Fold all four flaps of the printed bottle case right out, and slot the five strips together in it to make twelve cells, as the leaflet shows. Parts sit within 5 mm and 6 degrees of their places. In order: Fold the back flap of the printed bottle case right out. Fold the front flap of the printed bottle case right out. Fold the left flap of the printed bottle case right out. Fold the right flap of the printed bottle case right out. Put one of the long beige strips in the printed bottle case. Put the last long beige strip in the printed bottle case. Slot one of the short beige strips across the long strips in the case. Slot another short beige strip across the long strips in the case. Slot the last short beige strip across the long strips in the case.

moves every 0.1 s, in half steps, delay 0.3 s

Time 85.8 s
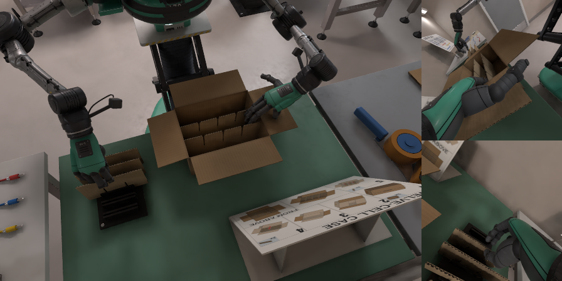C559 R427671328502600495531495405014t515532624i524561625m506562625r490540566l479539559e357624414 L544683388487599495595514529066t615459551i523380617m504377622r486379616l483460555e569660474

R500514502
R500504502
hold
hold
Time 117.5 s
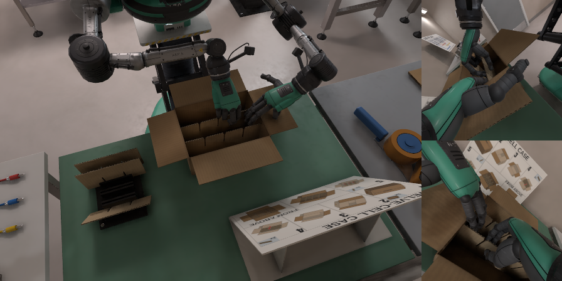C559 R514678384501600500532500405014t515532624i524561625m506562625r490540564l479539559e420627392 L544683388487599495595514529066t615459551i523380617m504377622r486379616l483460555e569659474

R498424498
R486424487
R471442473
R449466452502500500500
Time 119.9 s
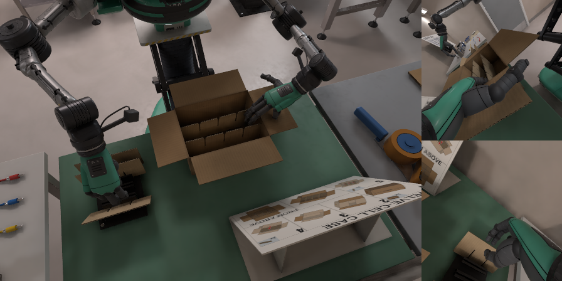C559 R440660313498600507530507405014t515532624i524561625m506562625r490540566l479539560e378618398 L544683388487599495595514529066t615459551i523380617m504377622r486379616l483460555e569659474

R498514502
hold
hold
R505504489502500500500
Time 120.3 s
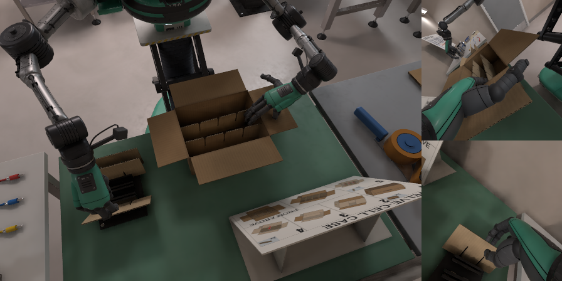C559 R434669309498600508530508405014t515532624i524561625m506562625r490540566l479539560e377621398 L544683388487599495595513529066t615459551i523380617m504377622r486379616l483460555e569659474

R509512475506498501500
R511522468507498504500
R511530470507498504500
R505532485505500503500
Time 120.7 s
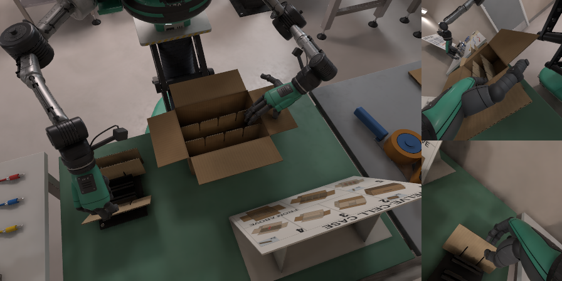C559 R434669309498600507530508405014t515532624i524561625m506562625r490540566l479539560e378622398 L544683388487599495595514529066t615459551i523380617m504377622r486379616l483460555e569659474

R500528502504500501500
R495524513
R494518517e478500506
R492512519498500500500
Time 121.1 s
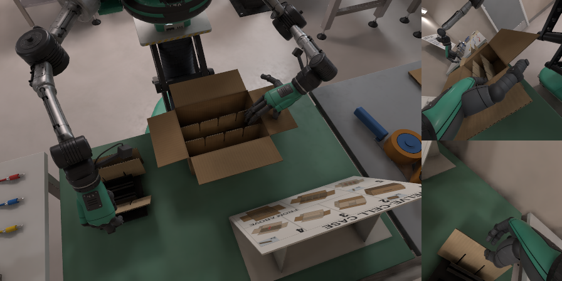C559 R436675303496599514531514406014t515532624i524561625m506562625r490540566l479539560e389623394 L544684388487599495595513529066t615459551i523380617m504377622r486379616l483460555e569659474

R493504523496500499500
R493496525494500499500
R490492527494500499500
R490492527495500497500
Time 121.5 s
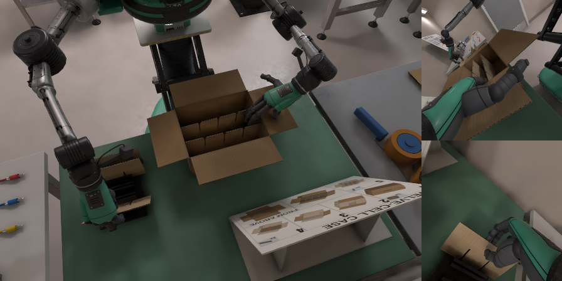C559 R435679306496599514531514406014t515532624i524561625m506562625r490540566l479539560e385624395 L544684388487599495595514529066t615459551i523380617m504377622r486379616l483460555e569660474

R493492525495500497500
R496494520
R497496514498500500500
R498498508
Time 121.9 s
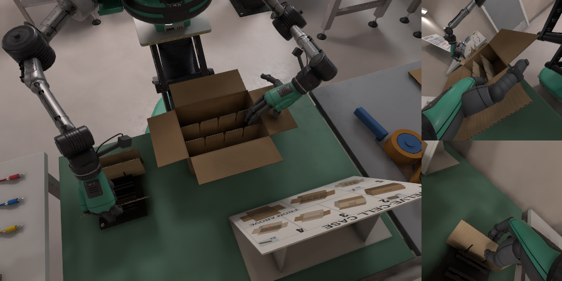C559 R433679311497600509531510405014t515532624i524561625m506562625r490540566l479539560e376624399 L544683388487599495595514529066t615459551i523380617m504377622r486379616l483460555e569660474

hold
hold
hold
Rt500505500i500497500m500495500
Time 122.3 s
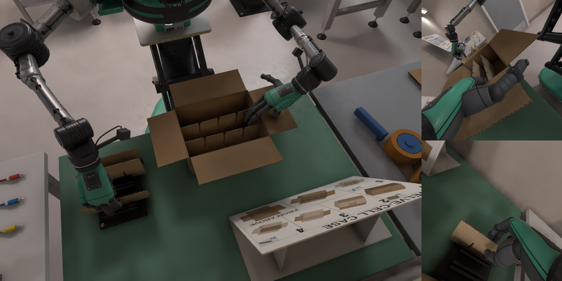C559 R432678314498600507531507405014t515532624i524561625m506562625r490540566l479539560e372624401 L544683388487599495595514529066t615459551i523380617m504377622r486379616l483460555e569660474

hold
Ri500496500m500495500
Rt500504500i499496500m500495500
Rt500504500m500495500
Rt500504500i500496500m500495500
